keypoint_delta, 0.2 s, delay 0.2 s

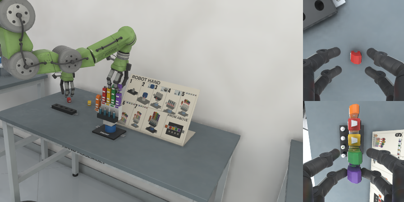R -137 420 1280, -16 98 9, 46 0 89, 42, tips 19 -29 146, 18 29 147, -18 18 144, -18 -18 144. L -488 619 1645, 0 100 0, -58 0 81, 42, tips 18 29 146, 18 -29 146, -18 -28 147, -18 29 147. Base. Camera 1442, 3 35 94, 100 -9 0

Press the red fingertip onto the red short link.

R499511501503500504499500496t500501500i500500500m500480491r500520491 L492544502503500496498500504t500500500i500500500m500500500r500500500 B500500500
